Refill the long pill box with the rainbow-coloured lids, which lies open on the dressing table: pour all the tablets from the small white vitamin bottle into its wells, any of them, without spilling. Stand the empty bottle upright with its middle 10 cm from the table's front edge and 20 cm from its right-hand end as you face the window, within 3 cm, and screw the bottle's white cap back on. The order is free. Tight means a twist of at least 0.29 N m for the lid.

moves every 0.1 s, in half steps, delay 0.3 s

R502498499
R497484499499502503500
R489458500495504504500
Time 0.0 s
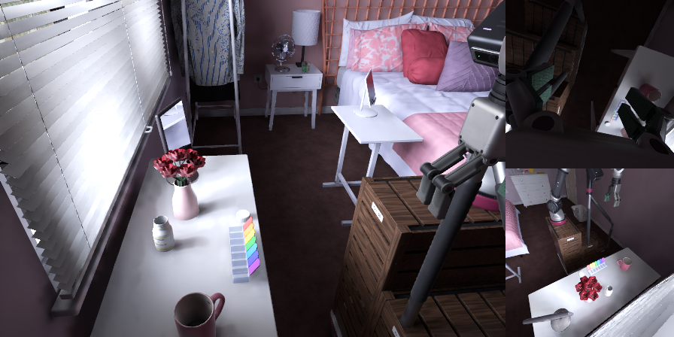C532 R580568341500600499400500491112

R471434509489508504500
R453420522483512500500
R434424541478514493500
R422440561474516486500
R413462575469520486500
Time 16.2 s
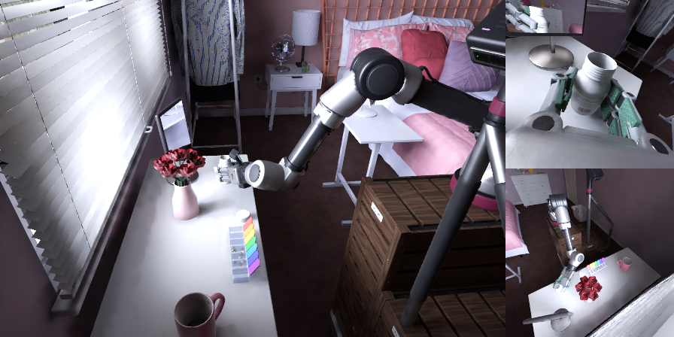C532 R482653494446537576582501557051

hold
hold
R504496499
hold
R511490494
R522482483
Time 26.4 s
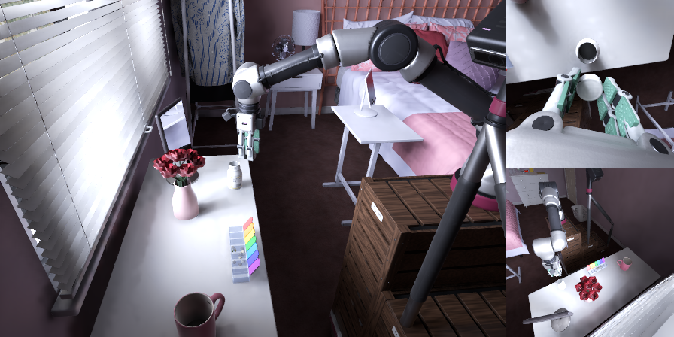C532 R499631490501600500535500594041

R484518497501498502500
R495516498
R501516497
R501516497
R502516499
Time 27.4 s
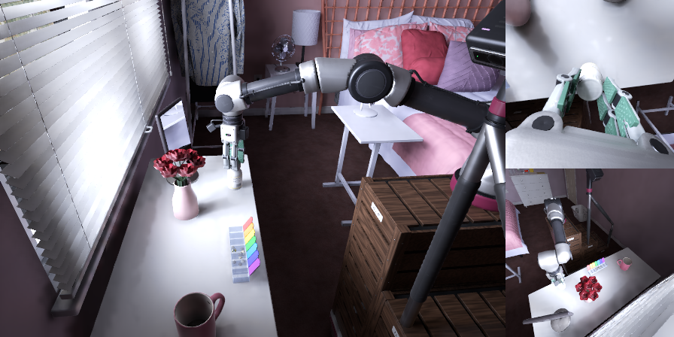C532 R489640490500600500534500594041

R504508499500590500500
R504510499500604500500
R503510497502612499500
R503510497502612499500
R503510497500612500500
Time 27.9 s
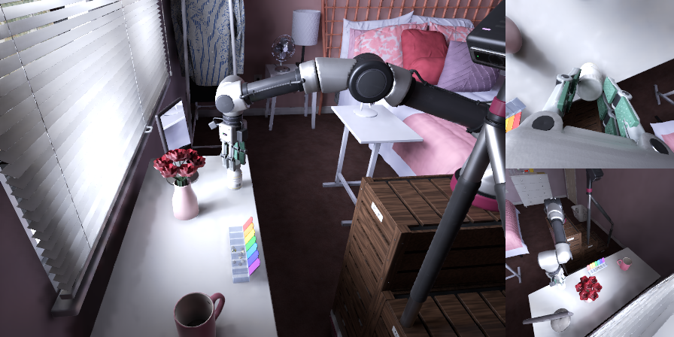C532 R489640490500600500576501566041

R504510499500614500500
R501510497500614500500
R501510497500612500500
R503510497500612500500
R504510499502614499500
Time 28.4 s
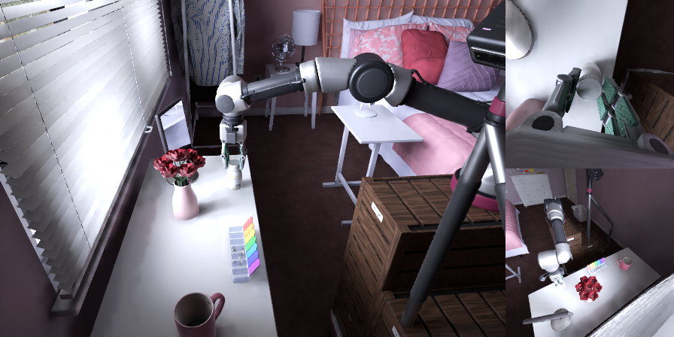C532 R490640490500600500595500468041

R504510499502614499500
R504510499500612500500
R504510499500612500500
R502510499501614497500
R502510499501614497500
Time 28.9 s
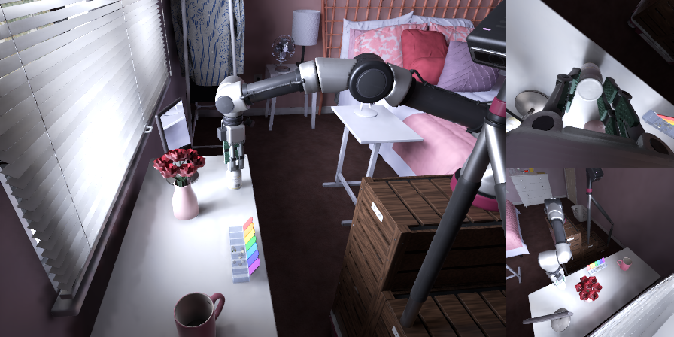C532 R489640490499600500520500402041

R504510499500612500500
R504510499502612499500
R504510499502612499500
R504506499500604500500
R504502500500592500500
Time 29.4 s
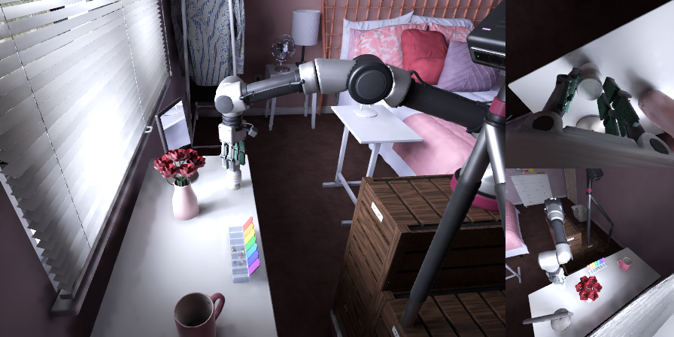C532 R489640490499600500426499433041

R502500499500570500500
R504498499500546500500
R504498499499524498500
hold
R503498497500502500500
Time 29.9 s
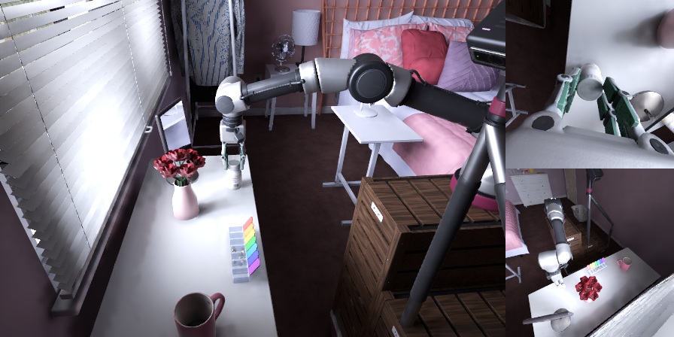C532 R489640490499600500400499508041

hold
hold
R502498499500500500510
R502498499500500500509
hold
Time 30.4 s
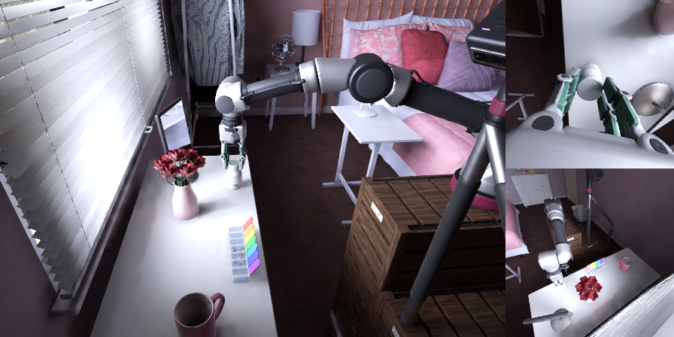C532 R489640490500600500401500515041

hold
hold
hold
R504494499
R504484499
R501472497
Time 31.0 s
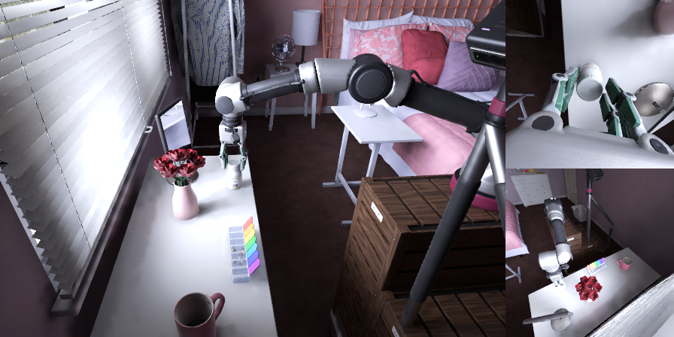C532 R489641490500600500401500515050

R501472497
R501478497
hold
R504494499
hold
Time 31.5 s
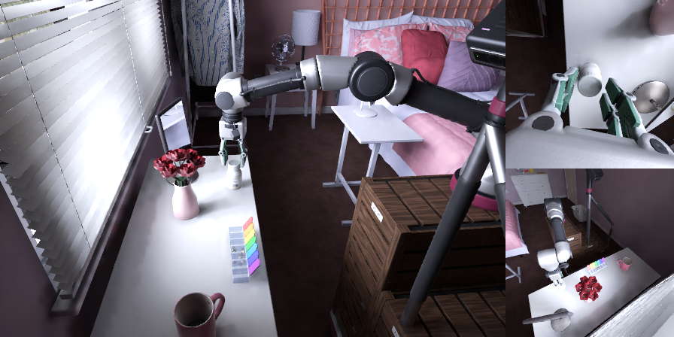C532 R489637490500600500401500514050

hold
R501496497500500500475
hold
hold
hold
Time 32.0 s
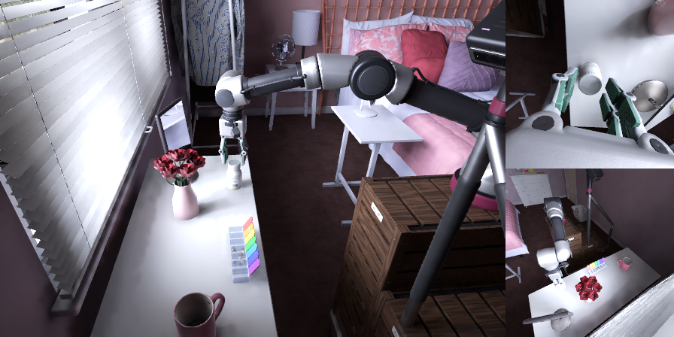C532 R489636490500600500401500514050

hold
hold
hold
R502502499
R504510499500502500500
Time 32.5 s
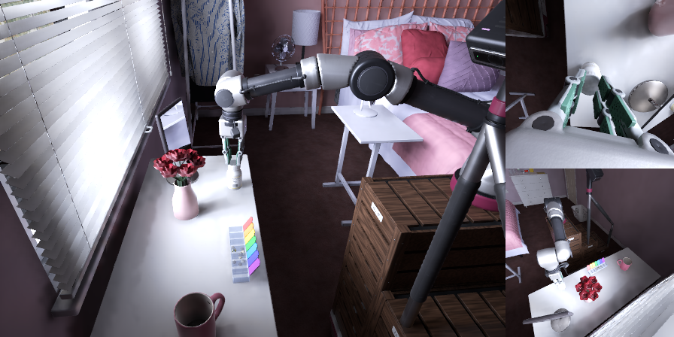C532 R489636490500600500401500514025

R504514499500512500500
R504518499500526500500
R504526499500544500500
R504534499499562498500
R504538499499578498500
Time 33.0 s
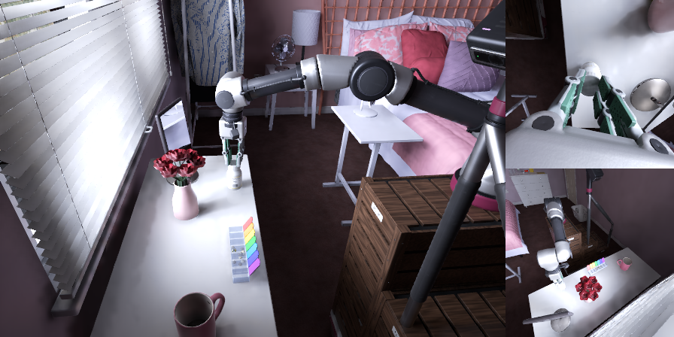C532 R489637490499600500403499524025

R504542499499588498500
R505544496499590498500
R505544496499590498500
R505544496499580498500
R506544498499566498500
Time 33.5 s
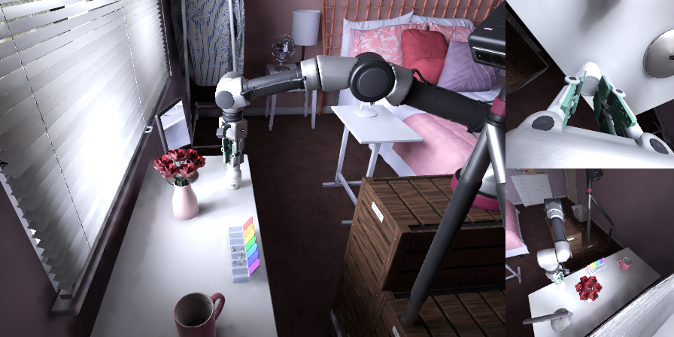C532 R489637490499600500441499581026

R506540498499548498500
R506534498499532496500
R505522496499516496500
R505510496499506498500
R505500496
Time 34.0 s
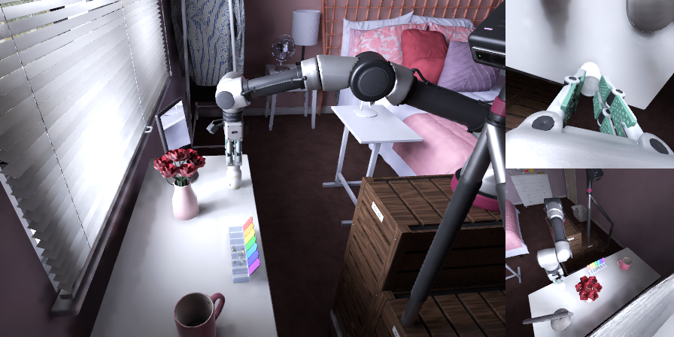C532 R489637490499600500490500599025

R505490496
R503488497
hold
R504494499
hold
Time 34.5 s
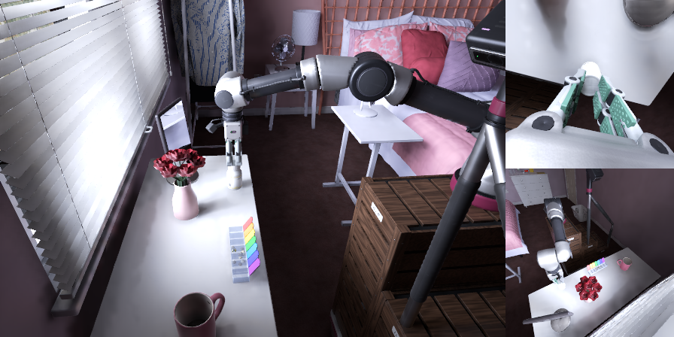C532 R489636490500600500492500600025

hold
R502494499500500504538
R504494499499500509500
R506492500500500513500
R508492499499500515500
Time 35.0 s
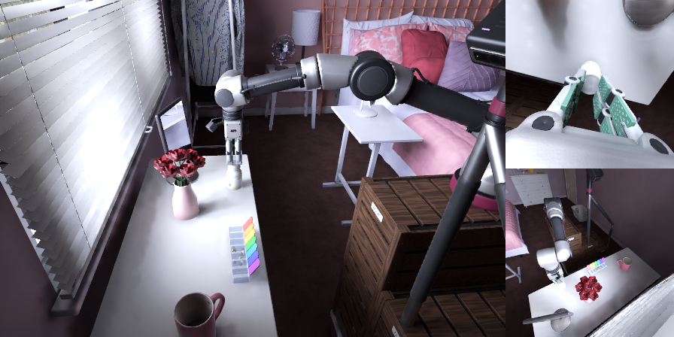C532 R489636490499600500492500600025

R508496499499500515500
R506500500499500513500
R506508500500500511500
R506512500499500509500
R502518499
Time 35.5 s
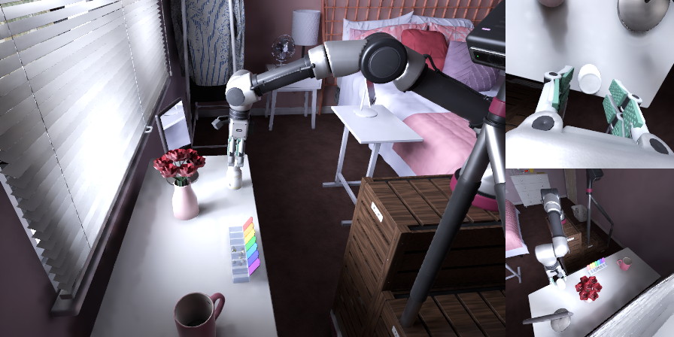C532 R491636490487599499492500600063

R497518499501500502500
R499512498
hold
hold
hold
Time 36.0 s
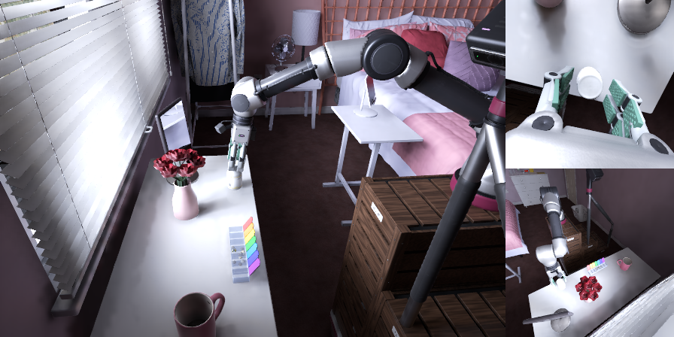C532 R490641490483599499492500600063

hold
R499496498500500500460
R497496497500500500460
R497496497500500500460
hold
R504496499500500500460
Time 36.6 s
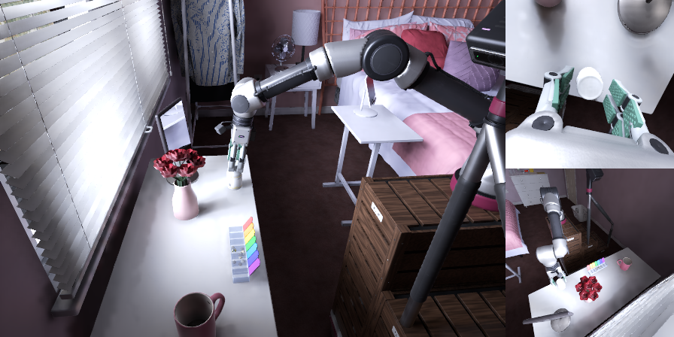C532 R490641490483599499492500600063

R504496499500500500490
R502496499500500500490
R502496499501500502490
hold
R501496497500500500500
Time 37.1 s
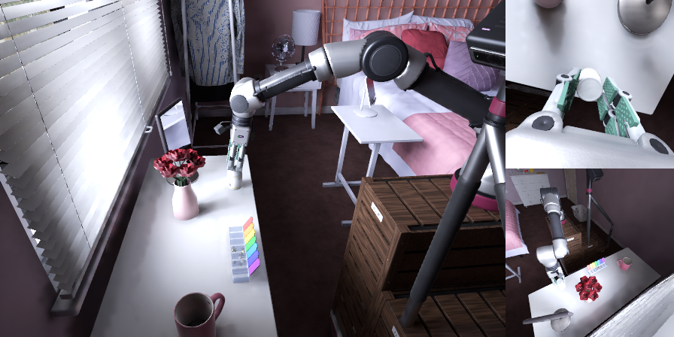C532 R490641490483599498492500600041

R501496497
hold
hold
hold
R486486509
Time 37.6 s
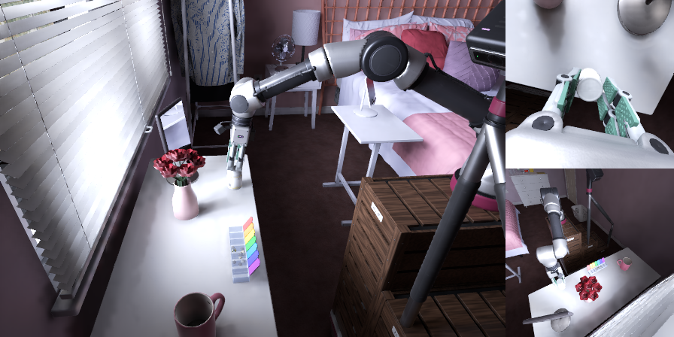C532 R490641490483598498492500600041

R469476520
R460484525
R463500522
R476510515
R486510507
R496506501
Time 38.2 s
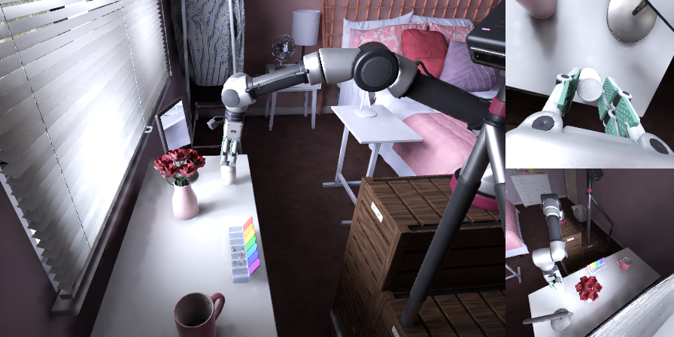C532 R482639495483599498492500600041

hold
R502498499
hold
hold
R502498499500500500540
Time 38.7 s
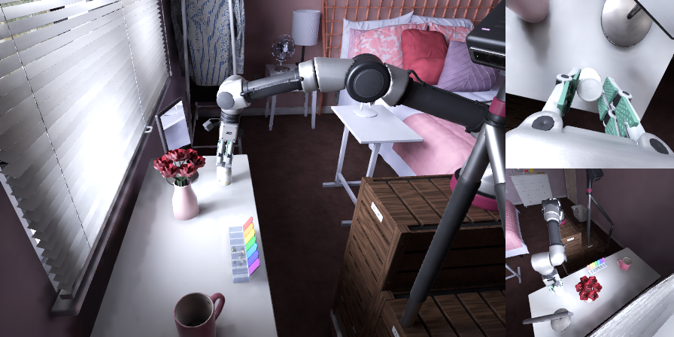C532 R480641496483598498492500600041

hold
hold
hold
hold
hold
hold
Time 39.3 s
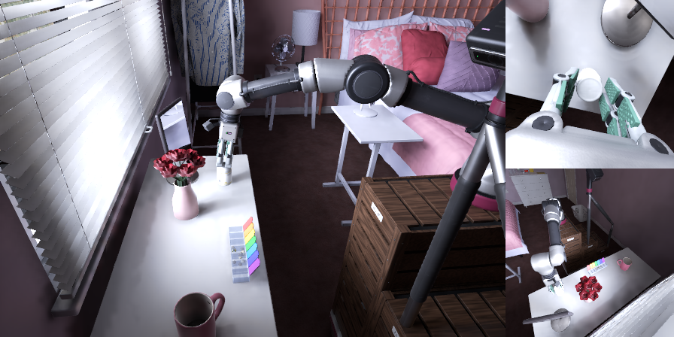C532 R480641496483599498492501600070

R503496497
hold
hold
hold
R510472498
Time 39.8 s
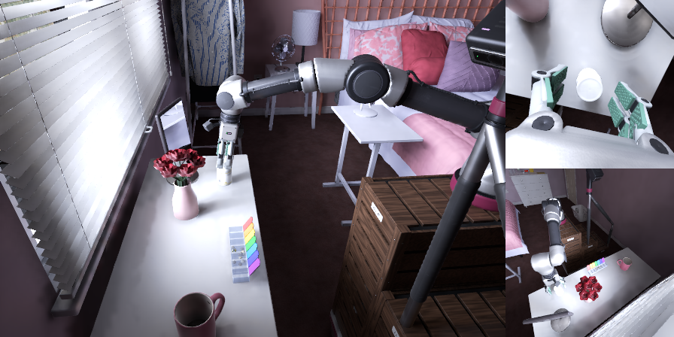C532 R480641496483599498492500600082

R520446497
R539428490
R556428486
R561438482
R554458484
R532480488
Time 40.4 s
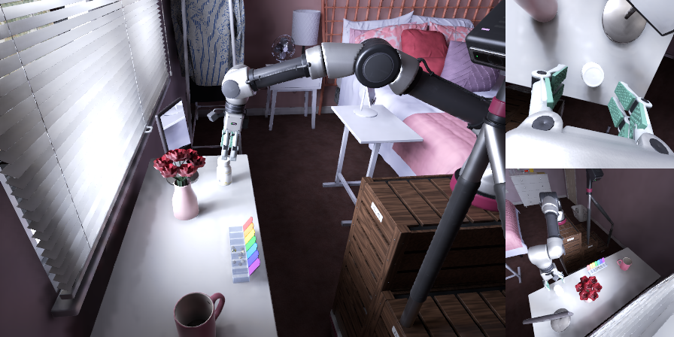C532 R488628495482598498492500600082

R513492495
hold
hold
hold
hold
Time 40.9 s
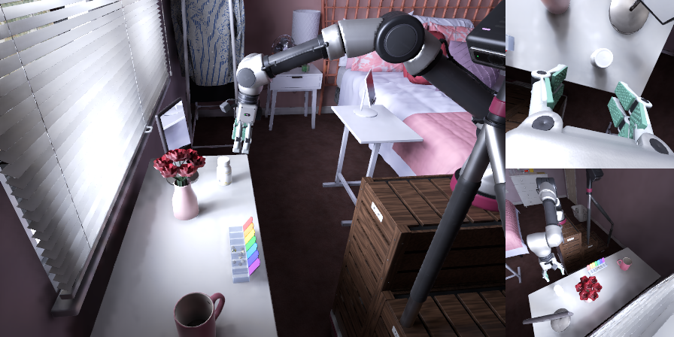C532 R495623492483598498492500600082

hold
hold
hold
hold
hold
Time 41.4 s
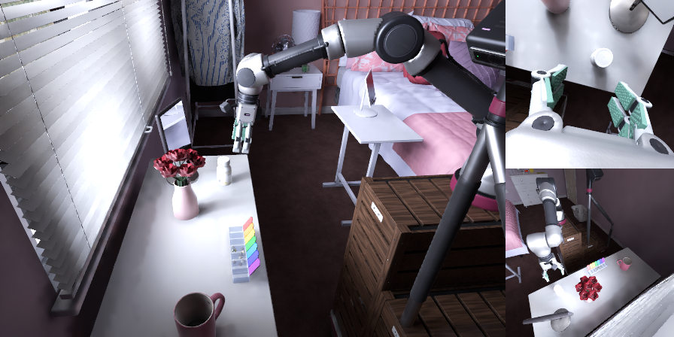C532 R495623493483599498492500600082

hold
hold
hold
hold
hold
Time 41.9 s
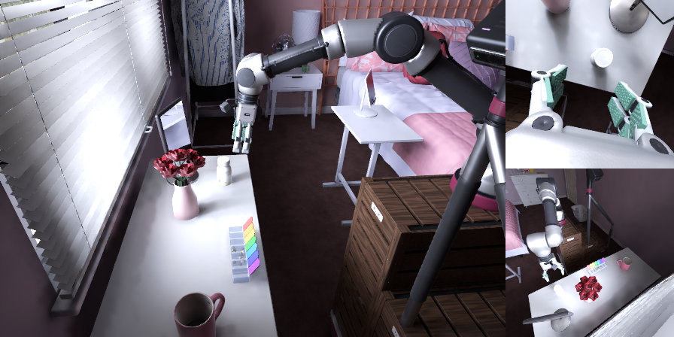C532 R495623493483599498492500600082

done
